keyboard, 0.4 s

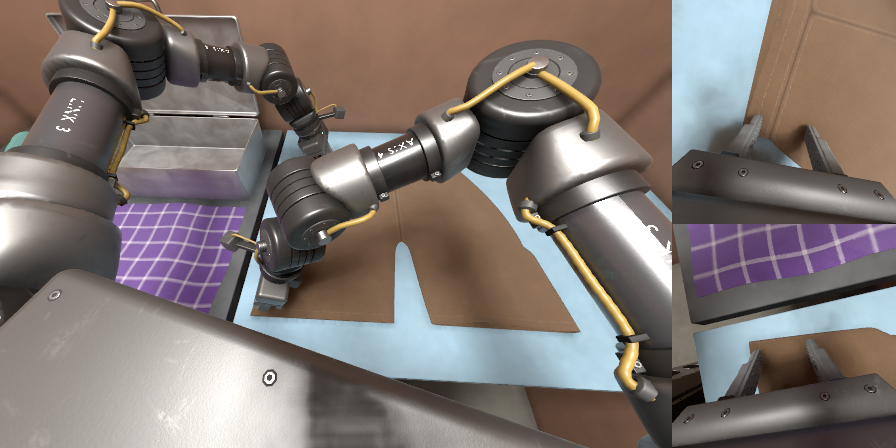R -140 477 179, -39 92 2, 5 0 100, 60. L -13 476 548, 41 91 -1, -5 0 -100, 60. Base. Head 17 54. Camera 1349, 0 81 58, 100 0 0

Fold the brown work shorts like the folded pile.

R> f2 L> f2
